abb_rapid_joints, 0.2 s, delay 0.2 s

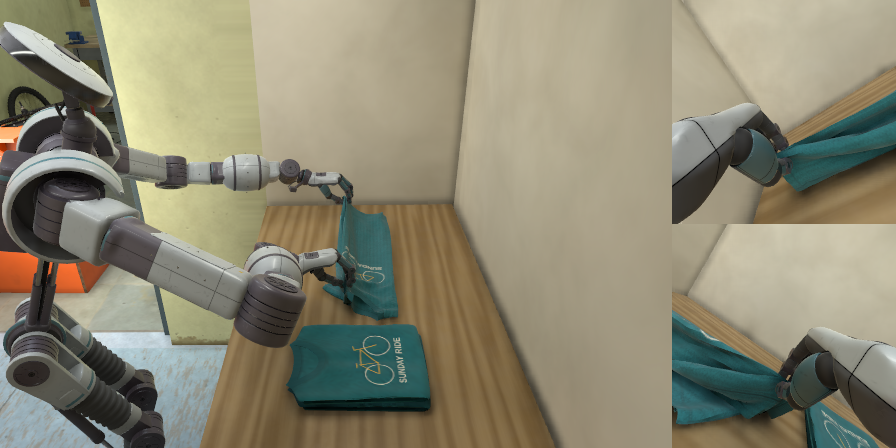R joints 89 47 -104 120 -9 -89 108, 704 -177 103, 54 -15 -83, 80 -23 56, 2, tips 23 52 151, 29 75 155, 6 73 154. L joints 67 42 -47 63 103 -20 -48, 965 350 84, 50 -24 -83, -75 35 -56, 2, tips 24 -52 151, 31 -74 155, 6 -73 154. Torso joints 498. Base. Camera 163 -1316 994, 36 80 -48, 91 -42 -1
T_ROB_R: MoveAbsJ [89.1,47.4,-103.9,120.0,-9.1,-88.7,107.7], vmax, fine, tool0;
T_ROB_R: g_MoveTo 1.8;
T_ROB_R: Set_thumb [23.4,51.7,150.9];
T_ROB_R: Set_index [28.8,75.0,155.1];
T_ROB_R: Set_middle [5.7,72.8,154.1];
T_ROB_L: MoveAbsJ [66.9,42.0,-47.2,62.9,102.8,-19.6,-47.6], vmax, fine, tool0;
T_ROB_L: g_MoveTo 1.7;
T_ROB_L: Set_thumb [24.5,-51.6,150.7];
T_ROB_L: Set_index [31.1,-74.3,154.6];
T_ROB_L: Set_middle [5.6,-73.1,154.4];
Set_torso [498.1];
Set_base [0.0,0.0,0.0];

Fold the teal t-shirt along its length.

T_ROB_R: MoveAbsJ [88.5,47.2,-104.1,120.1,-9.9,-89.2,108.1], vmax, fine, tool0;
T_ROB_R: g_MoveTo 0.0;
T_ROB_R: Set_thumb [25.3,73.7,141.8];
T_ROB_R: Set_index [28.9,53.6,146.7];
T_ROB_R: Set_middle [6.8,64.6,150.6];
T_ROB_L: MoveAbsJ [66.2,42.1,-46.7,63.3,103.0,-19.4,-48.1], vmax, fine, tool0;
T_ROB_L: g_MoveTo 0.0;
T_ROB_L: Set_thumb [24.7,-72.4,141.7];
T_ROB_L: Set_index [29.6,-54.3,146.5];
T_ROB_L: Set_middle [6.3,-63.4,150.0];
Set_base [0.0,0.1,0.0];
